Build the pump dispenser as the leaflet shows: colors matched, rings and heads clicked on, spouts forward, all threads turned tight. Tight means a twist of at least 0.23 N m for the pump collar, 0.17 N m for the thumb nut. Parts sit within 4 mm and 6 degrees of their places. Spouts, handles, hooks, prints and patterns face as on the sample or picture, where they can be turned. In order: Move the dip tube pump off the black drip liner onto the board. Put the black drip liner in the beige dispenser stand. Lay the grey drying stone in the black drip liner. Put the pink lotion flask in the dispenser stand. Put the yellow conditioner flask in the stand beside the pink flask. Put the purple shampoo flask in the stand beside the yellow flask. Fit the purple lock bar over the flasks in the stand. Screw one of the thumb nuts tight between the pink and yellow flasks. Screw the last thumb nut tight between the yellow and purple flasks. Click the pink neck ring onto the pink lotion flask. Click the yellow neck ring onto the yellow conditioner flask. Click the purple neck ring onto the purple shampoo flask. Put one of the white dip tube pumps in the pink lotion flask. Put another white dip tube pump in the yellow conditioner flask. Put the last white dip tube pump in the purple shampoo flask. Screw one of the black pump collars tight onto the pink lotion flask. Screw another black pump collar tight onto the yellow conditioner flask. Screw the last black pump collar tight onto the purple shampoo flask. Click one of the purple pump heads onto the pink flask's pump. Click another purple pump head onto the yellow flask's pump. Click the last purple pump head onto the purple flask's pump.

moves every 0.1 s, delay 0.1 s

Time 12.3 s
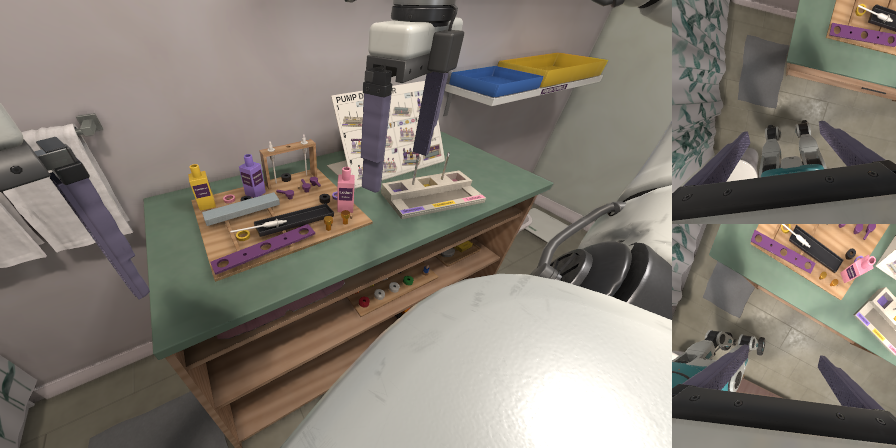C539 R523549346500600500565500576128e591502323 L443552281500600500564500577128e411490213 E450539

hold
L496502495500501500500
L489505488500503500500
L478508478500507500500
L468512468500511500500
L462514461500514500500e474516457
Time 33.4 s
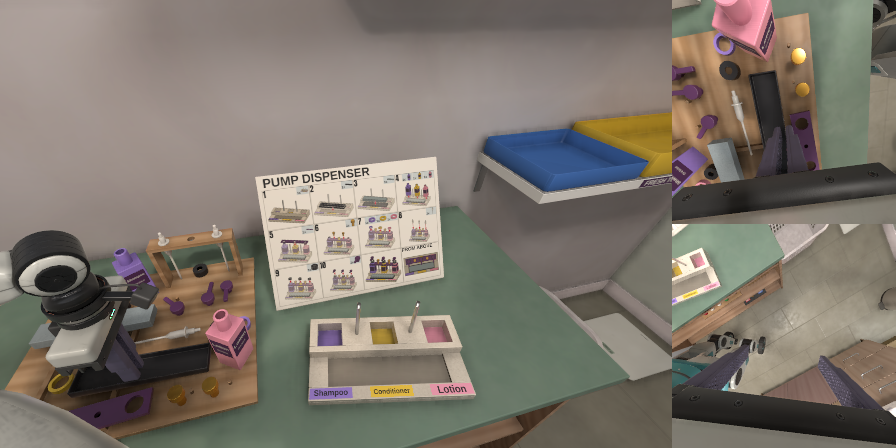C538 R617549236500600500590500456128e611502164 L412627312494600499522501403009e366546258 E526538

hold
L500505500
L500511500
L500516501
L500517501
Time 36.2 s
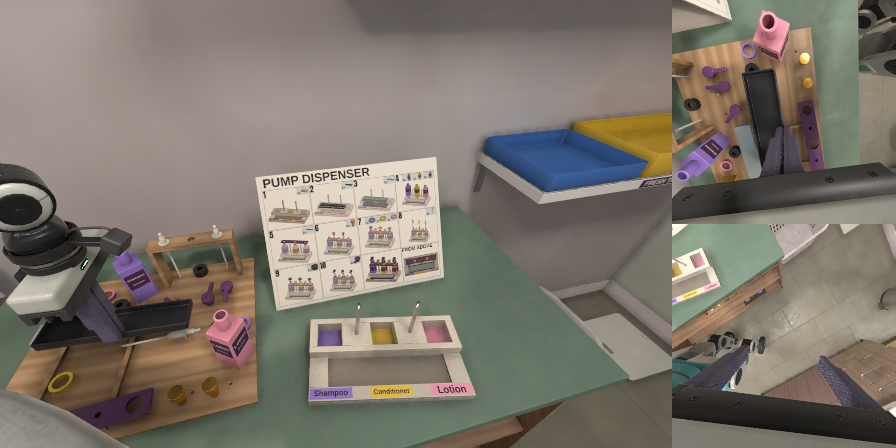C538 R617549236500600500590500456128e611503164 L409603320495600499520500402002e367546262 E526538

L532480516500502500500
L546487515500502500500
L555493513
L559497508500501499500
L561499504500502498500
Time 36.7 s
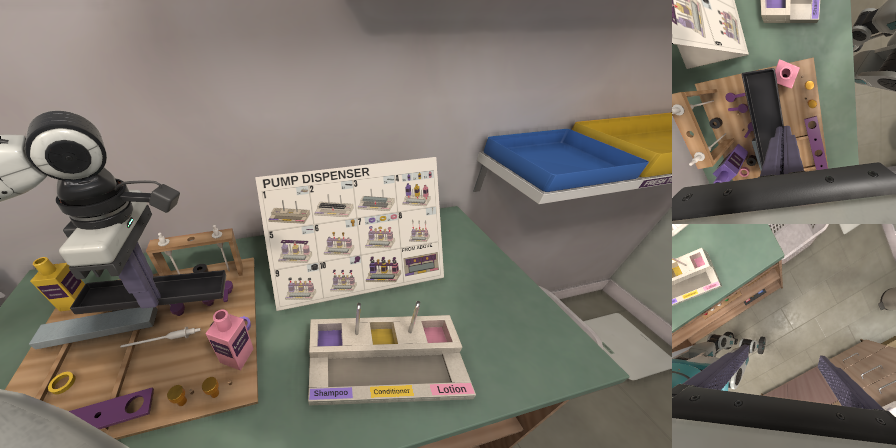C538 R617549236500600500590500456128e611503164 L433597327495600499517500401002e374538288 E526538

L561500498
L560500493501501499500e534483544
L560501489501501499500
L559501485500502498500
L557502479
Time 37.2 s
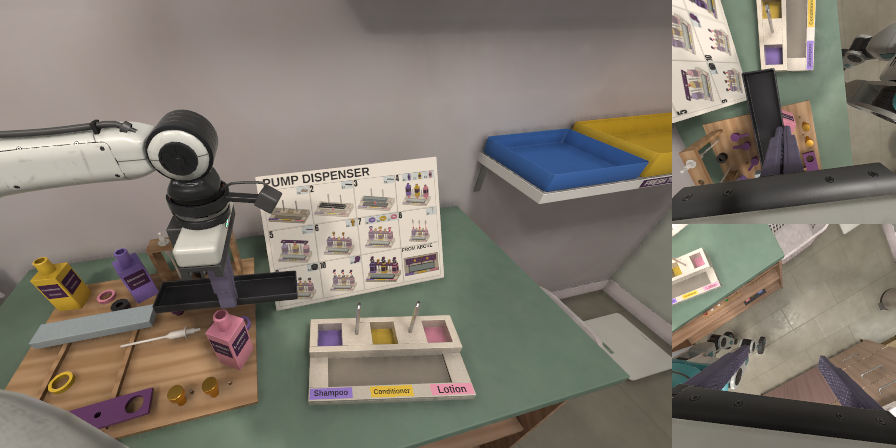C538 R617549236500600500590500456128e611502164 L466597323496600499514500401002e394529312 E526538

L555503475500502498500e550489531
L553505471e552489527
L551507468500502498500e553493523
L548511467500503498500e554497519
L545515469500503498500e556500514
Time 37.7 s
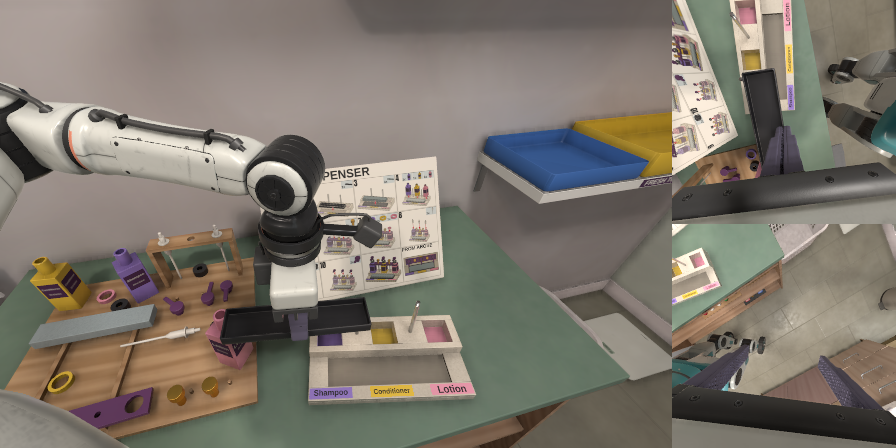C538 R617549236500600500590500456128e611502164 L491600309497600500511500401002e424525326 E526538

L544520482499503498500
L545525498499503498500
L544530511500503499500
L543535519501502499500
L535539521501502498500
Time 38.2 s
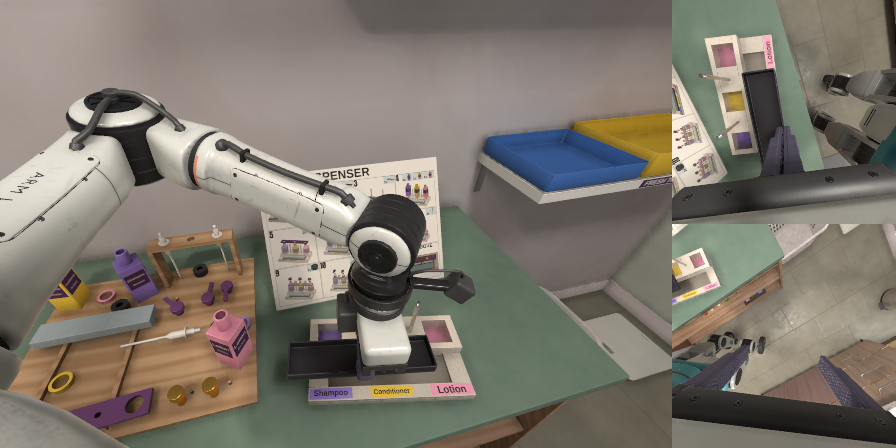C538 R617549236500600500590500456128e611502164 L515613305498600499506499400002e449532329 E526538

L525541518501502498500
L514536513e514519498
L506527508e506510499
L501514504e500505500
hold
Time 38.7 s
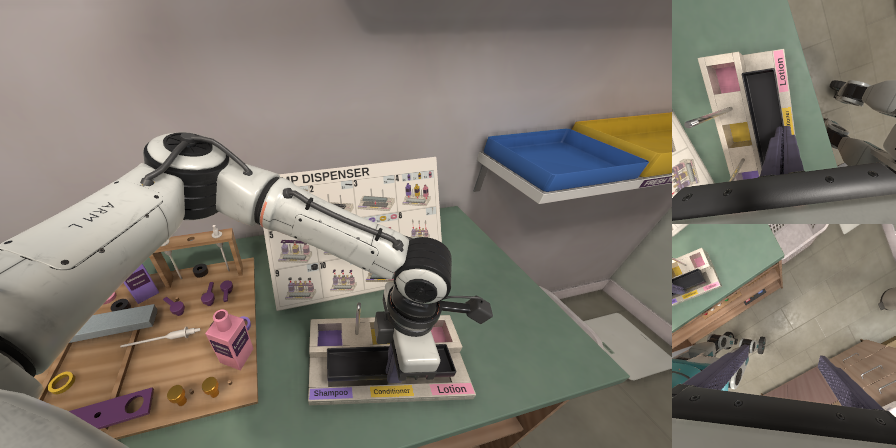C538 R617549236500600500590500456128e611502164 L525631311500600500504500400002e456540329 E526538

hold
hold
hold
L500502500
L500505500
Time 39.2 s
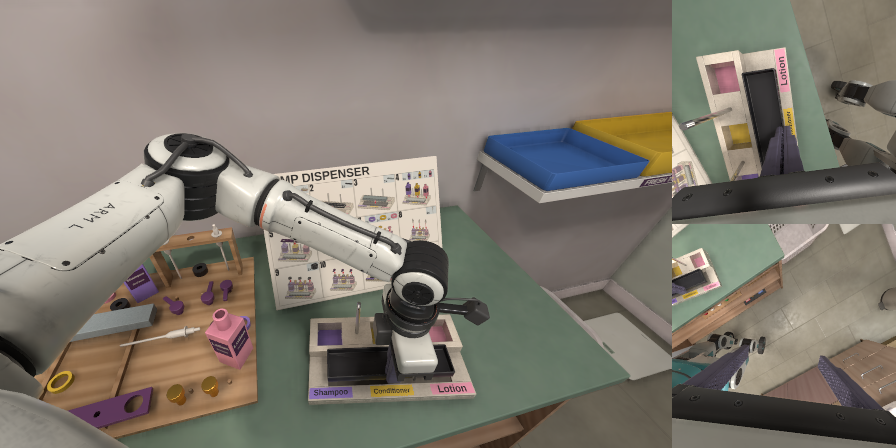C538 R617548236500600500590500456128e611502164 L525631311500600500504500400002e456540329 E526538

L499506500
L499506500
L500505501
L500505502
L500504502
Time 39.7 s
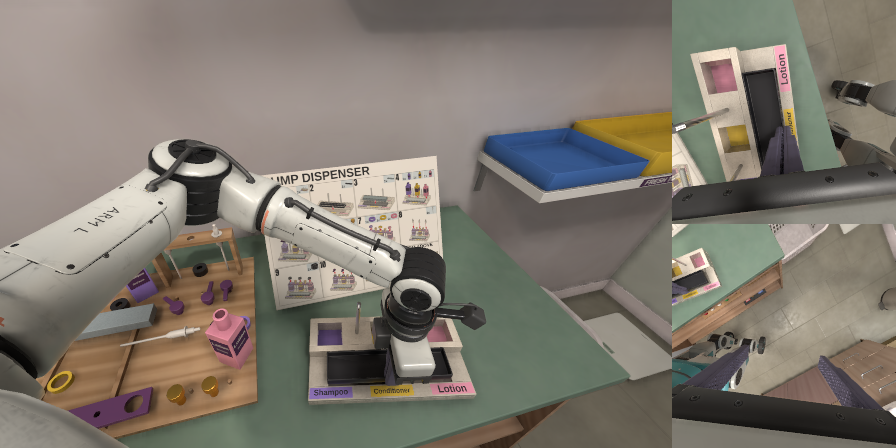C538 R617548236500600500590500456128e611502164 L525634311499600500504500400002e456542329 E526538

L500505501
L500505500
L500506500
L500506500
hold
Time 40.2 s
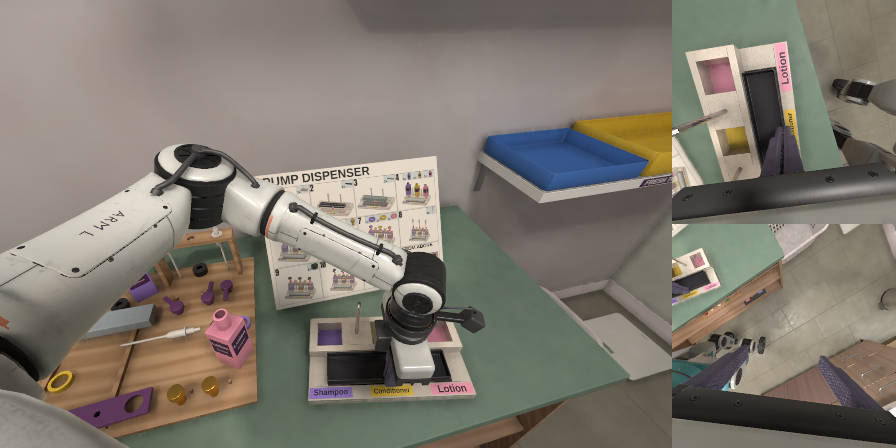C537 R617549236500600500590500456128e611502164 L525636312497600500503500400002e458543328 E526538

hold
L500500500500500498500
hold
hold
hold
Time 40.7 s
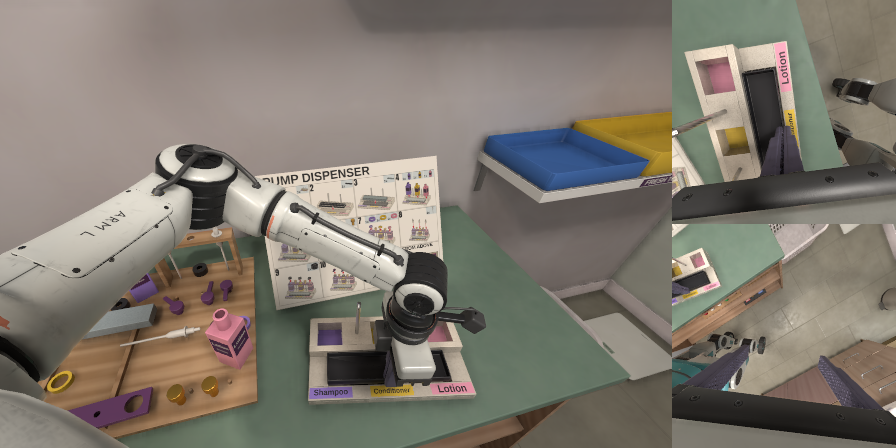C538 R617548236500600500590500456128e611502164 L525636311498600500503500400002e458543328 E526538

hold
hold
L500499500500500498500
L500497500
hold
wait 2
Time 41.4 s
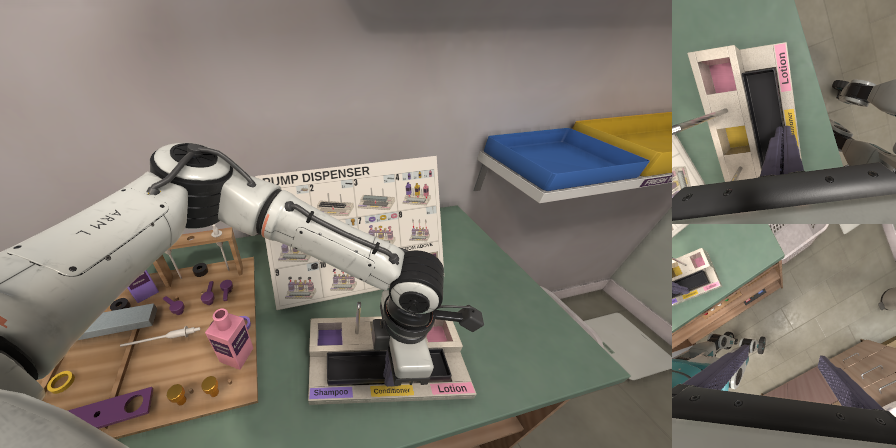C538 R617548236500600500590500456128e611502164 L525635311500600500503500400002e456543329 E526538

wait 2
L500501499
L500503499
L500505500
L500506500
L500506500
L500499500500500498500
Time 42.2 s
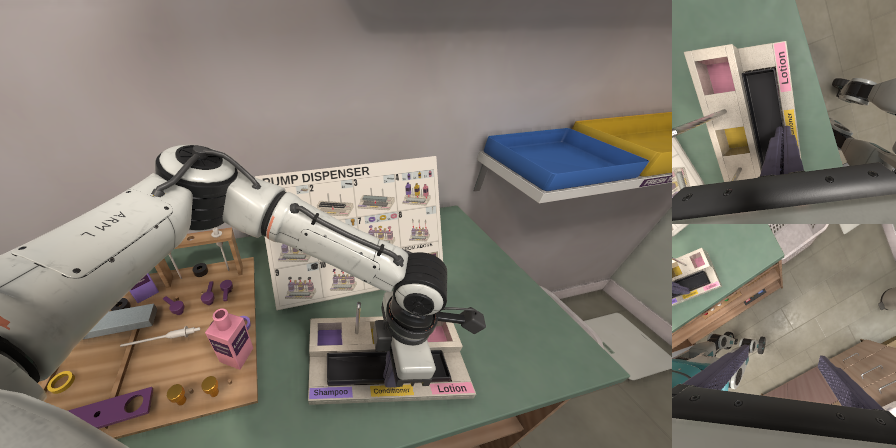C537 R617549236500600500590500456128e611502164 L525636311497600500503500400002e458544328 E526538

hold
hold
hold
hold
hold
L500500500500500499500
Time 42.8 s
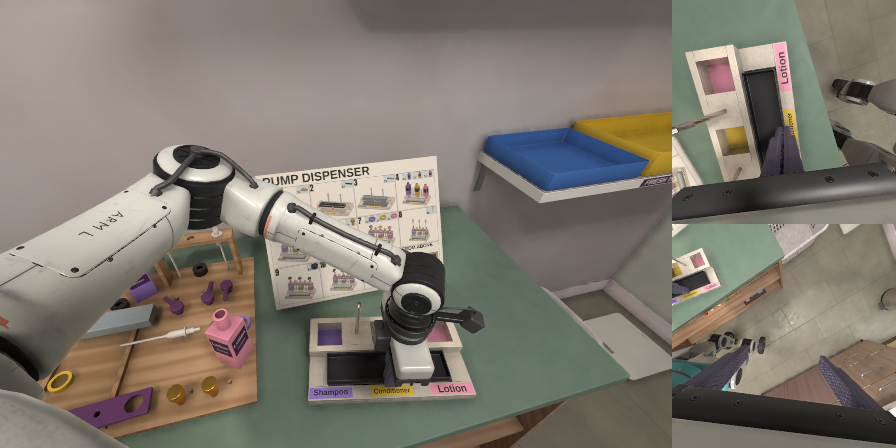C538 R617548236500600500590500456128e611502164 L525636311499600500503500400002e457543328 E526538

L500499500
L501498500
L502498500500500499500
L502500501
L501503501
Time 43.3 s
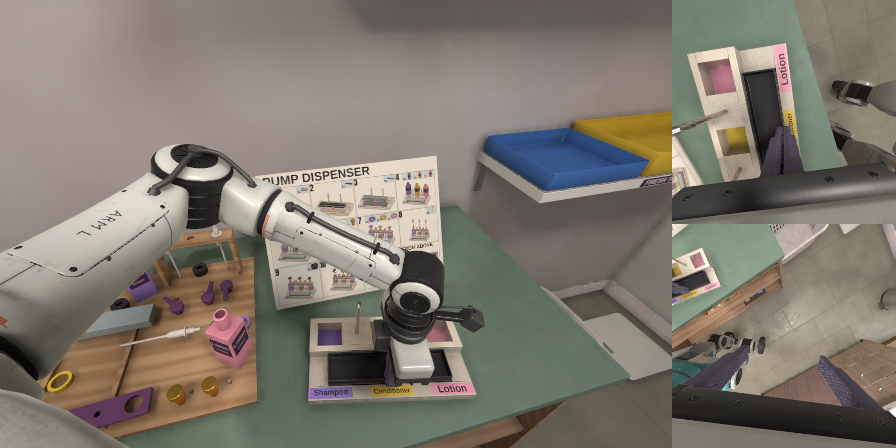C538 R617548236500600500590500456128e611502164 L525635311500600500503500400002e456543329 E526538

L500504500
L500505499
L500504500
hold
hold
L500501500500500500540
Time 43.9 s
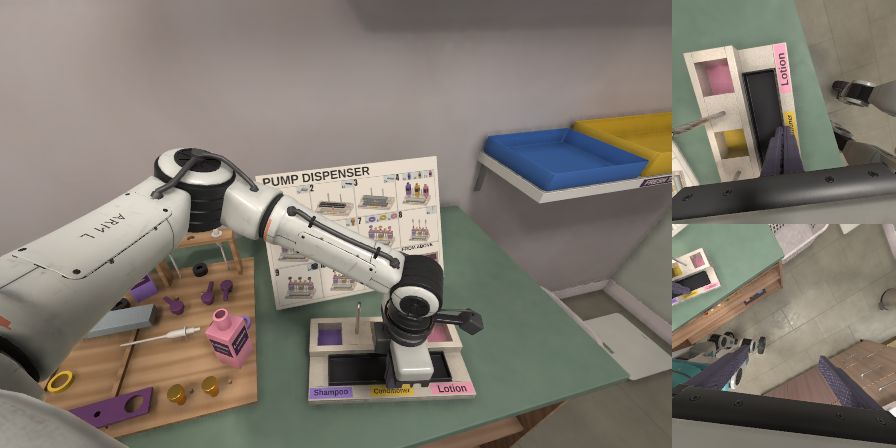C538 R617548236500600500590500456128e611502164 L526637311500600500503500400002e457544328 E526538

L500501500500500500540
L500501500500500500540
L500501500500500500540
L500500500500500500525
hold
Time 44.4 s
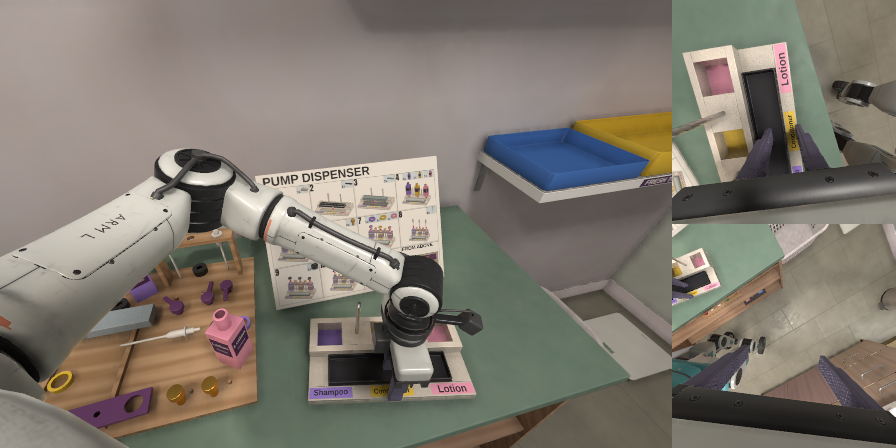C538 R617548236500600500590500456128e611502164 L525637311500600500503500400042e457545328 E526538

hold
hold
L500499500
L500491500
L499479501
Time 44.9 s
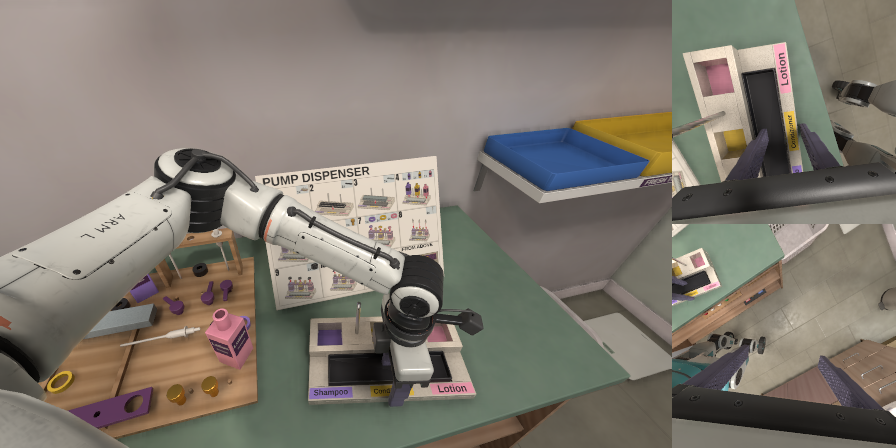C538 R617548236500600500590500456128e611502164 L525635311500600500503500400059e456544328 E526538

L494465501
L486455502500499500500
L472454505500498500500e469470502
L460459508500498500500e456472500
L450467509
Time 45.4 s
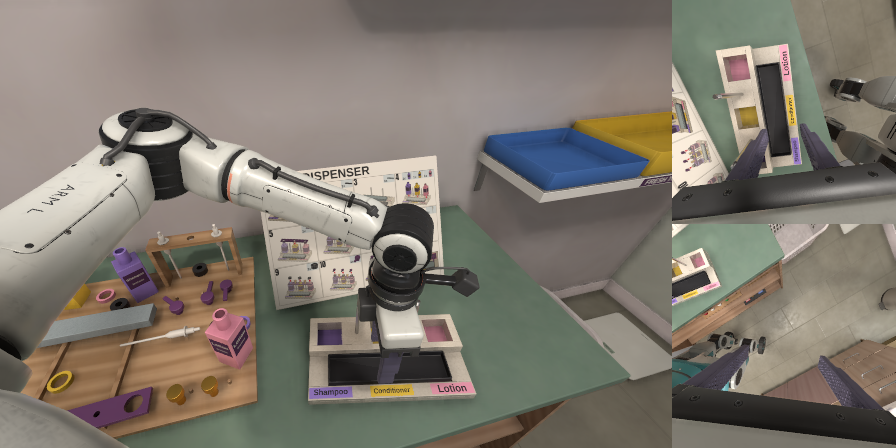C538 R617548236500600500590500456128e611502164 L514614314501600501505501400059e442531330 E526538

L444475510499498501500
L441483512499498501500
L440487512500498501500
L439490512500498501500
L439492512500497501500
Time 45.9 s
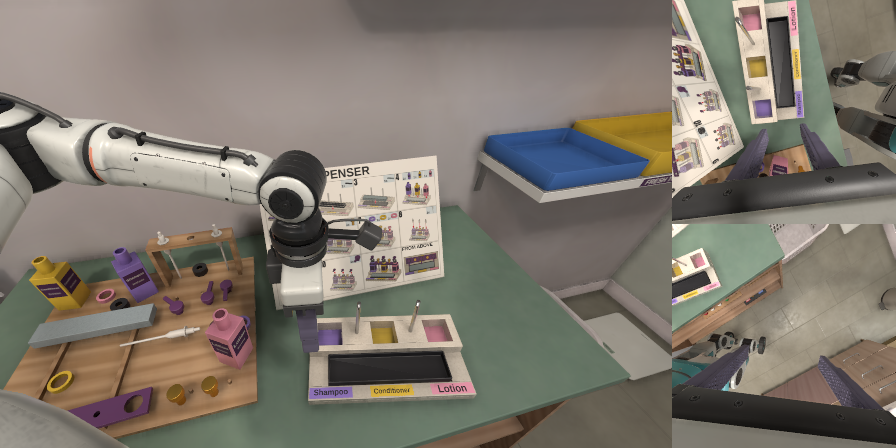C538 R617548236500600500590500456128e611502164 L480603320501600500509500400059e408529321 E526538

L438494512e443505462
L438495512500498501500
L438497512499497501500
L438498512499497501500
L438499513500498501500
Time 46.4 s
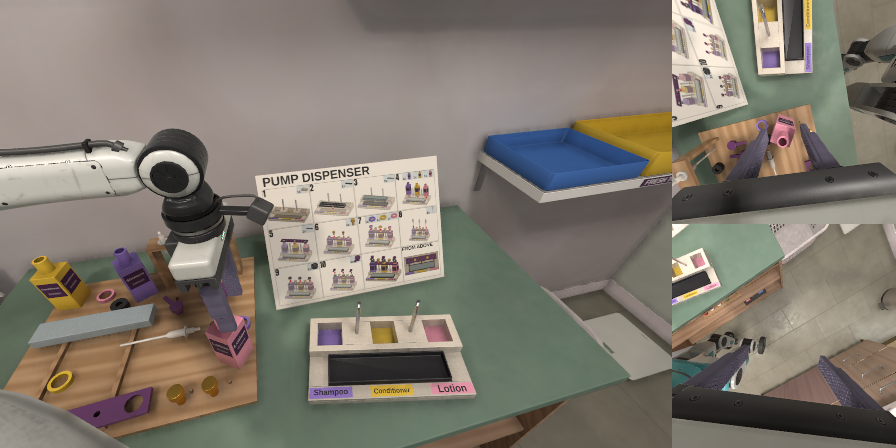C538 R617548236500600500590500456128e611502164 L450601326501600500514499401059e380535297 E526538

L438500513500498502500
L438501512500497502500
L438502512500497501500
L437504511500498501500e488513464
L438505511500498501500
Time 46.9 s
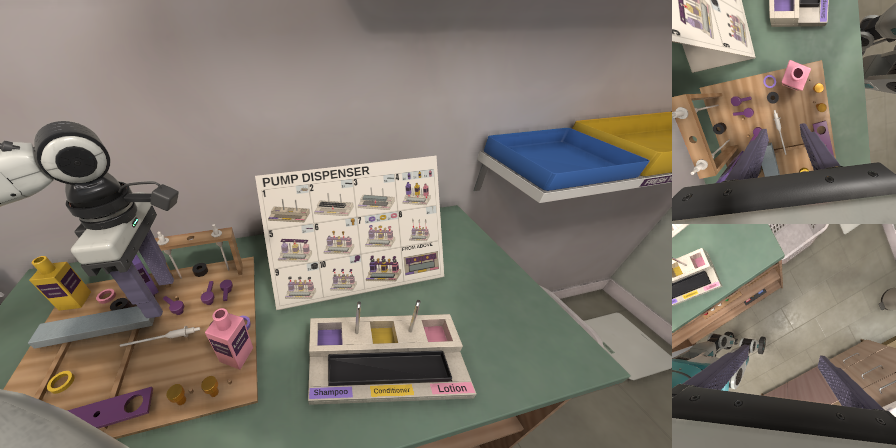C538 R617548236500600500590500456128e611502164 L417602333501600500518499402059e369542275 E526538

L439507511500498501500
L439509511500498501500
L440515510501498501500e498506486
L442520510501498501500
L451529508501498501500
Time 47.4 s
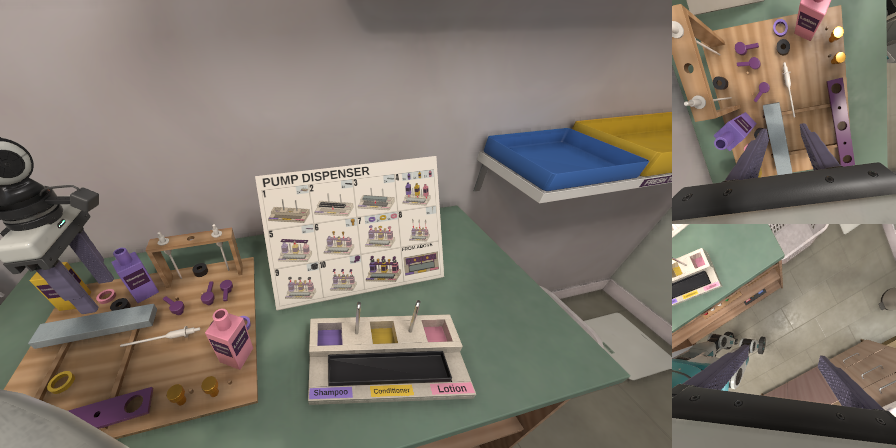C538 R617549236500600500590500456128e611502164 L382610339502600500522499402059e367545265 E526538

L462536506
L477535504500499502500
L490529502
L498517501
L500506501
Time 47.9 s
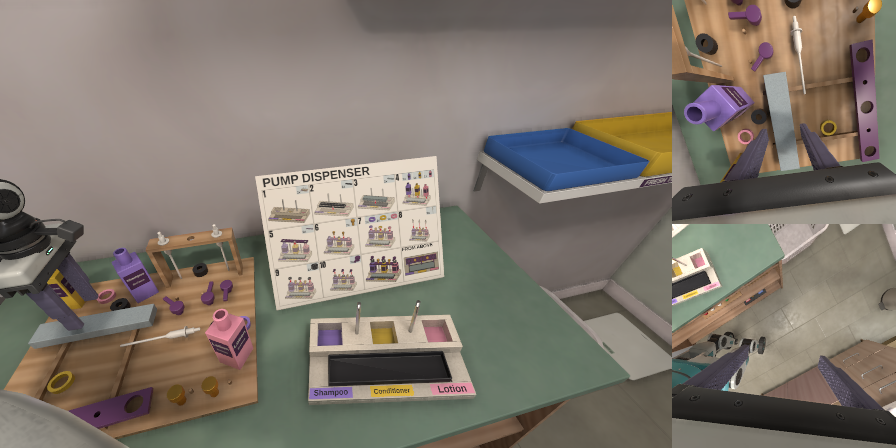C538 R617549236500600500590500456128e611502164 L373624340500600499523499403059e367544266 E526538

hold
hold
L500505500
L500510500e501505501
L500515501e501505503
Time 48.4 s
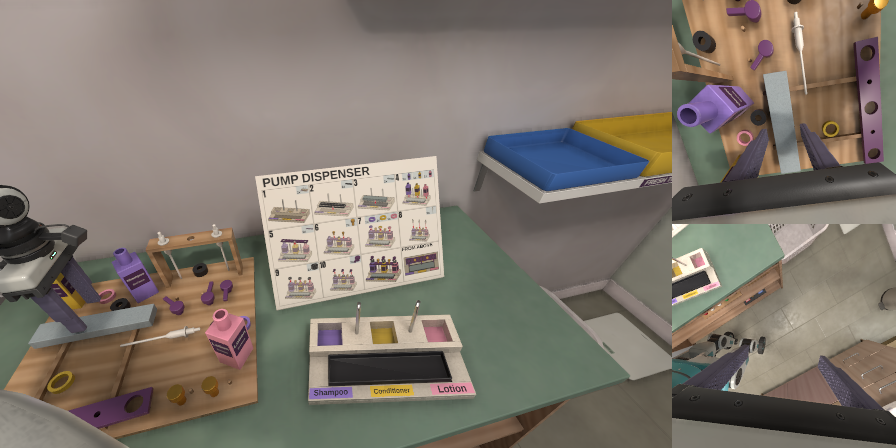C538 R617549236500600500590500456128e611502164 L373627340500600500523500403059e367545266 E526538

L500517501e500499502
L500515500500499500500e500498502
L500510501e501501503
L500505501e501500502
L500502500
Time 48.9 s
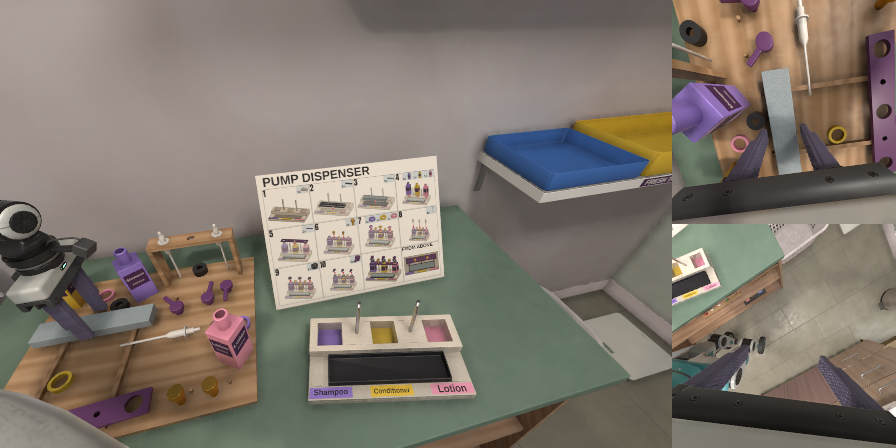C538 R617549236500600500590500456128e611502164 L373634340500600500524500403059e368546268 E526538

hold
hold
L500500500500500500470
hold
hold
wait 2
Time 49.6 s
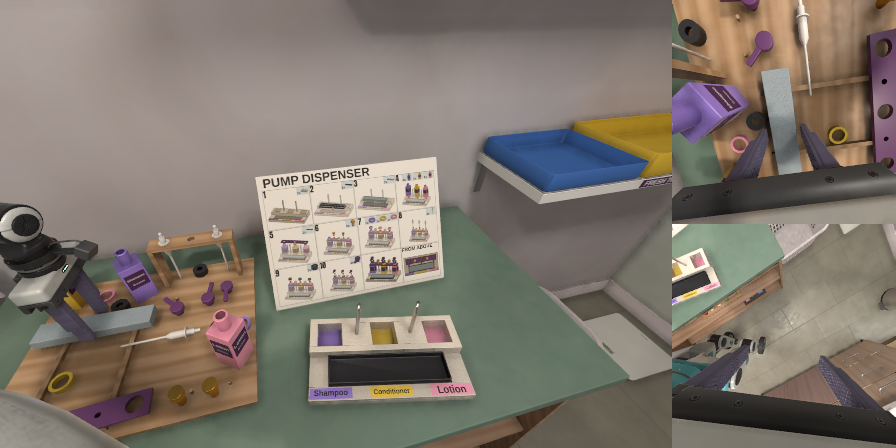C538 R617549236500600500590500456128e611503164 L373634340500600500524500403044e368546268 E526538

hold
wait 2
L500489500
L502476500
L509461499500501500500
L518452498
